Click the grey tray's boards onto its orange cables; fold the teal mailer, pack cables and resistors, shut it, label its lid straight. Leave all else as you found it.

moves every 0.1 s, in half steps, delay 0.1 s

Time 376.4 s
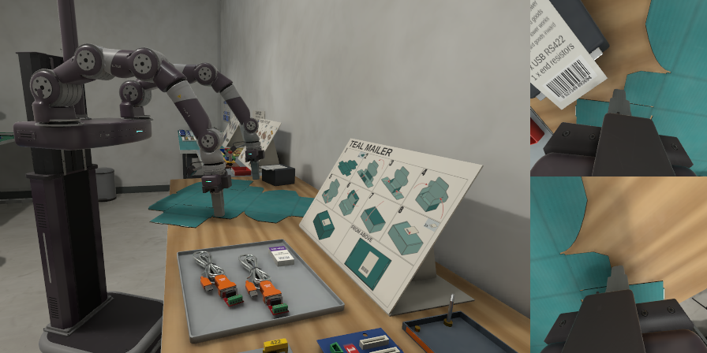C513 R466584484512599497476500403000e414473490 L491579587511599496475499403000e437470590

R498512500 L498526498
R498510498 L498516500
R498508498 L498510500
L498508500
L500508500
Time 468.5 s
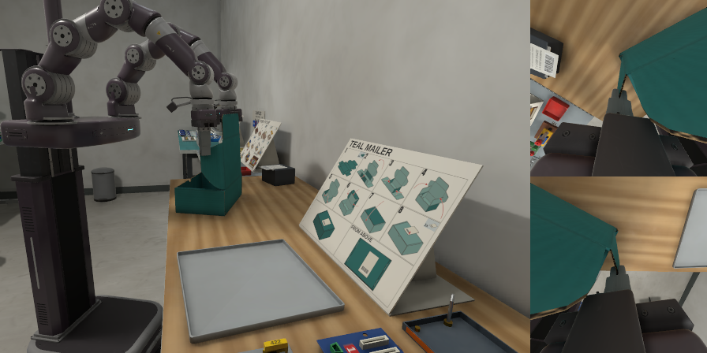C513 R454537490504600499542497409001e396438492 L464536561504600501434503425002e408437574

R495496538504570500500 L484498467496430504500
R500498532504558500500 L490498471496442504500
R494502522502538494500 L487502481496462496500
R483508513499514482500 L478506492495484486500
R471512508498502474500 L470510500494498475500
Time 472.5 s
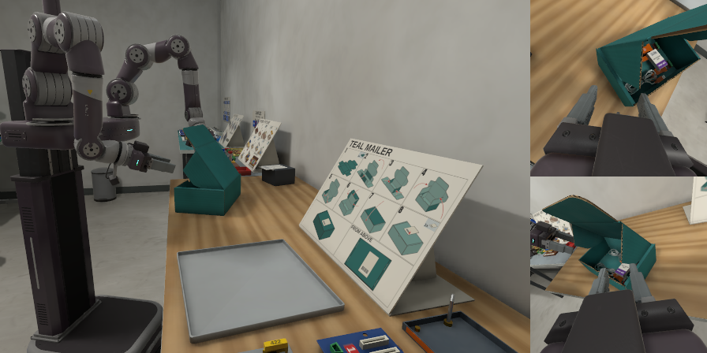C513 R427546494572530563562513422038e385460456 L447555566536577447420497441074e410444595

R516442503481438432505 L537512489528590506507
R516440503481438432500 L527518488524576504500
R516442501483438433500 L517526487518556503500
R512450501484446443500 L507530484510532501500
R510460503487456453500 L499530484
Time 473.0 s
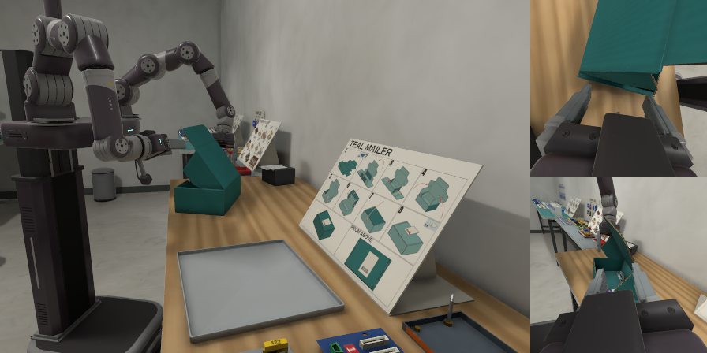C513 R433531495538510592584455470047e389462455 L457560562496589454400500508094e421451589

R504474502492474471500 L497524490
R500488502499490488503 L496518496
L496514498
L496514498
L496514498
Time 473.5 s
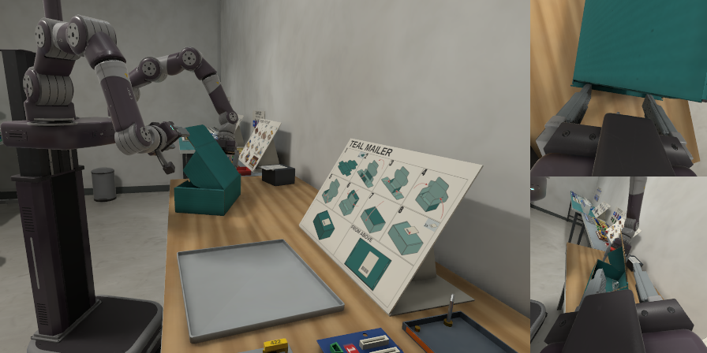C513 R434525495520509598576436490050e392462457 L458565559495590456401501513094e423456586

hold
hold
hold
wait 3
R502500502
hold
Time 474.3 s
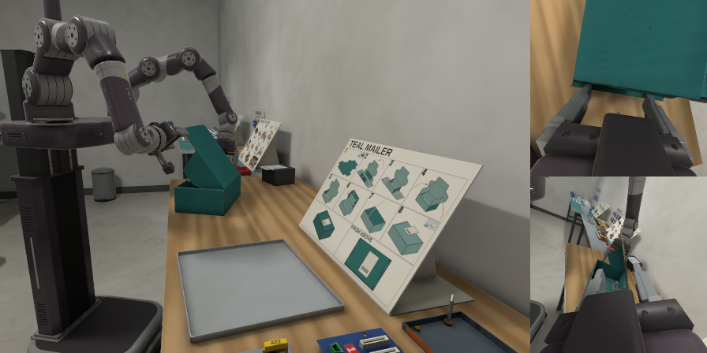C513 R434525495520509598576436490050e392462457 L458565559496589455401502513094e423457586

hold
hold
R513490517499502508494
R525482536499502514485
R522486550499502510500
R512494551500500504464
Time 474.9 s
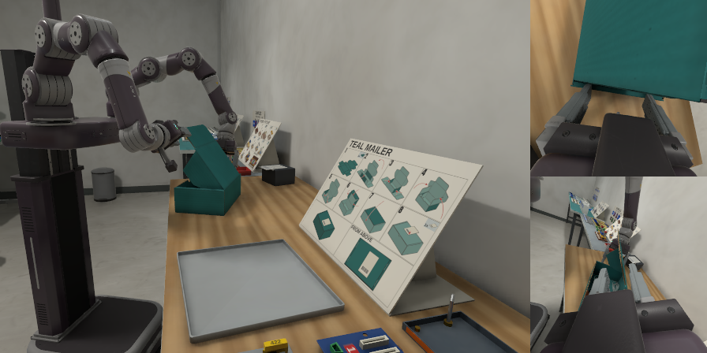C513 R437524499521510597579440489035e393460460 L458565559496589455401502513094e423457586

R506498532
hold
hold
hold
hold
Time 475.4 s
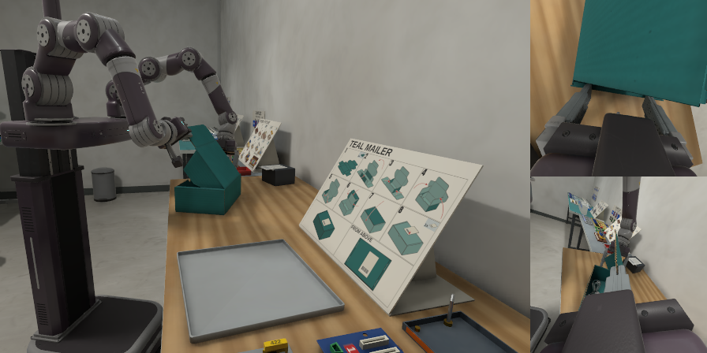C513 R438523505521510597580441489001e394458464 L458565559496590456401502513094e423457586

R498504506500500498500
R489512507499500480500
R479520509497500458500
R473530510494500439500
R471538512491498427500
R473542510491498423500
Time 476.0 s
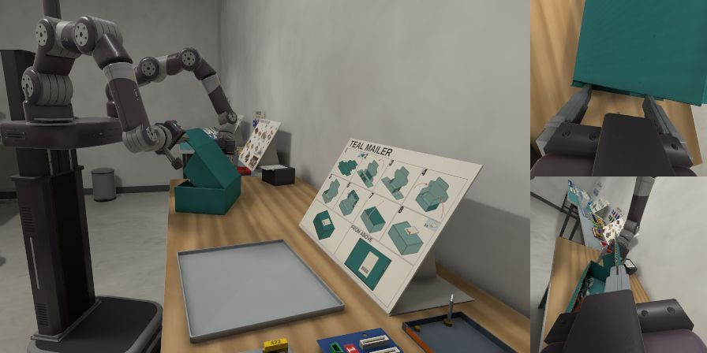C513 R434526505523508597561421491001e393461463 L458565559496590456401502513094e423457586

R479544511491500423500
R483546511491500423500
R487546509490500421500
R493546510489500423500
R497546508489500423500
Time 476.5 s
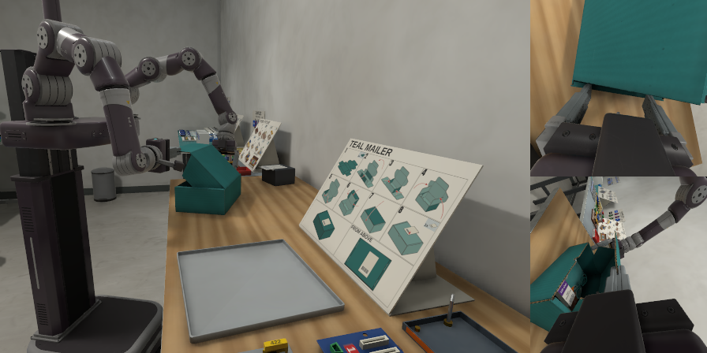C513 R428538506525500597496400501001e393474461 L458565559496590456401502512094e423457586

R501546508491500423500
R506544506491500427500
R507536509490502437500
R507524509493502455500
R503498510500500504500 L494512498502500504500
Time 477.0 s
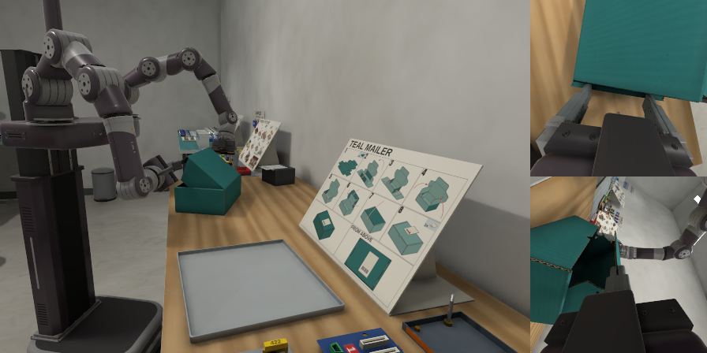C513 R429549506522492597435424509001e394490461 L458565559496590456401502513094e423457586

R497470510504500552500
R495456510509500577500
R497454508510498581529
R506448504512498583500
R513446491510500579523
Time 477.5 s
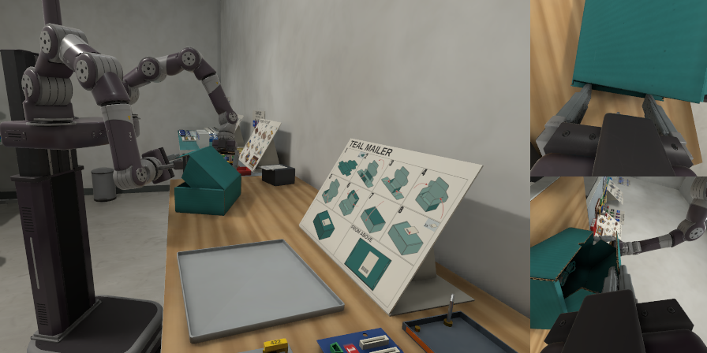C513 R429542507525497597471404505022e393480461 L458565559496590456401502513094e423457586

R505464458506500551500
R495484433
R494496449
R497500482500498500500
hold
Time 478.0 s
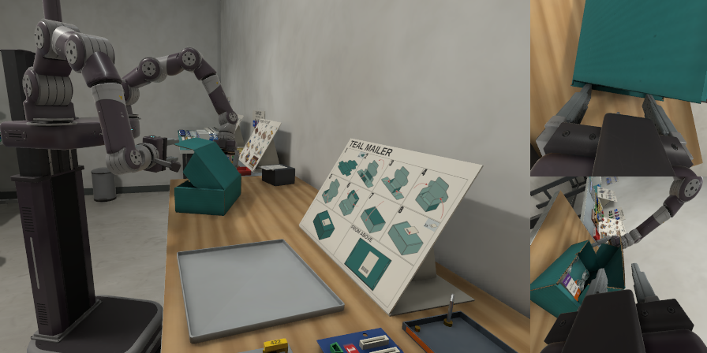C513 R429534497526501597509400499045e391471456 L458565559496590456401502513094e423457586

hold
hold
R498498500
R494504494499504512497
R489514485495510536500
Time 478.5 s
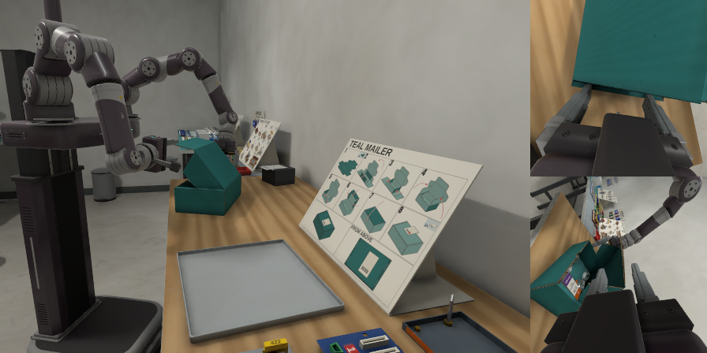C513 R429535497525502597510400499045e391472456 L458565559496590456401502513094e423457586

R485522479492514560500
R486528477489518575497
R489534483486520585494
R494540496486520587500
R500546506486520587497
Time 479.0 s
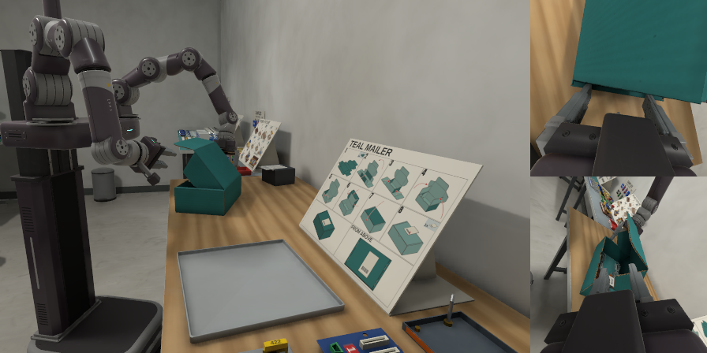C513 R426542492531527591566425500036e387464454 L458565559496590456401502513094e423457586

R505546512486520587500
R507546519486520587496
R506546523486520583500
R506546530489516563500
R505540536494510530500
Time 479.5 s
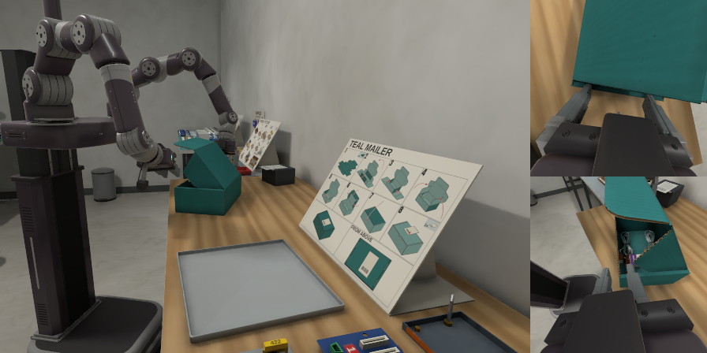C513 R428555497514555582599493488029e393460461 L458565559496590456401502513094e423457586

R505536540497504508500
R505532538
R506528534500500498497
R502526530
R502522524
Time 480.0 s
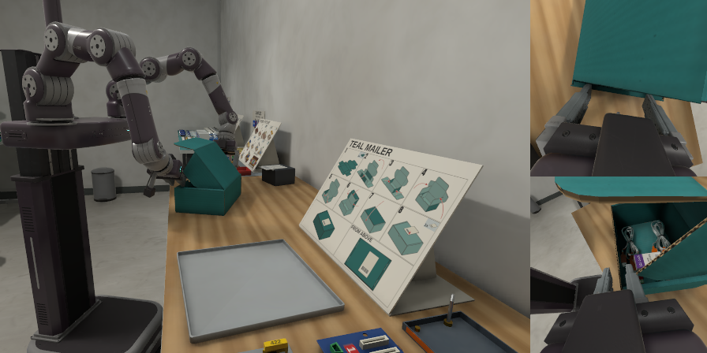C513 R429564507511557581599500486026e399466467 L458565559496590456401502513094e423457586

R503516516
R501510510500500500473 L492506497
L492494497
L494476506
L498456522
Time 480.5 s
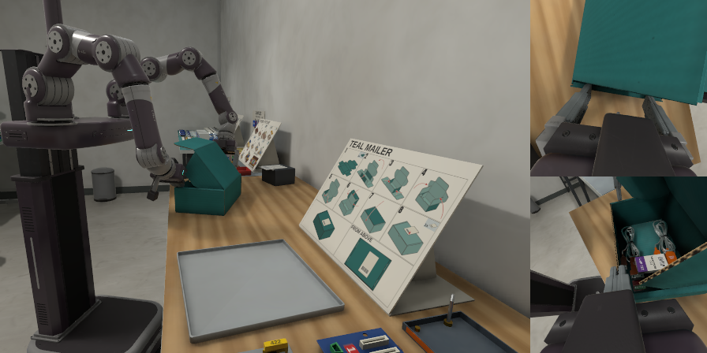C513 R430567510511557581599500486002e401469470 L458565559495590456401501513094e423456586

L503448540
L506454551500502500500
R498496502500500504500 L505468542
R496486502501500512500 L502482522
R496472500503500520500 L500494506
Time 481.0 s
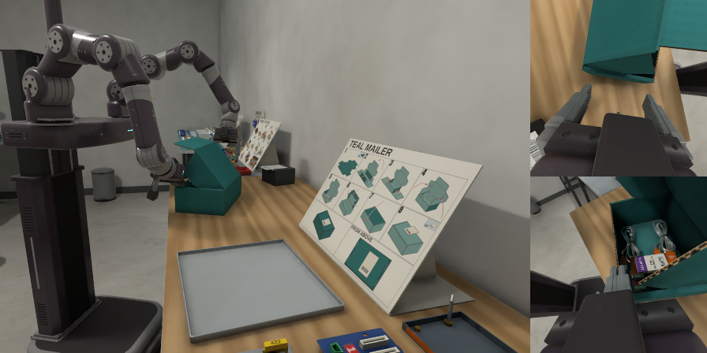C513 R430567510510557581599502486002e401469470 L459554569495590456401501513094e419449592

R494464500502498526500
R496460500502498528500
R498462500504500528500
R502464498504500528500
R504466498504500528500
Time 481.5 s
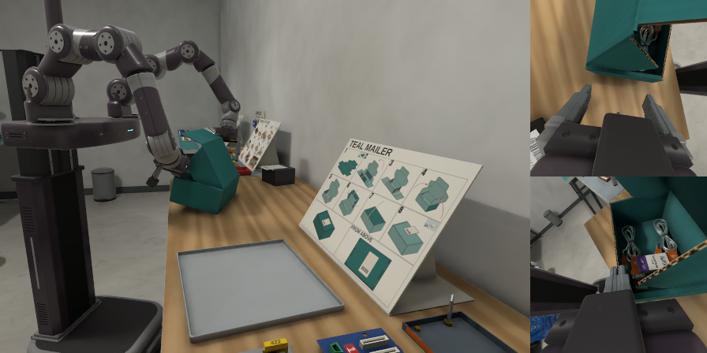C513 R429557510496556583595527486002e402464471 L459554569494590456401500514094e419449592

R504468498504500528500
R506468500504500528500
R508470499504500528500
R510472499504500528500
R510476499504500528500
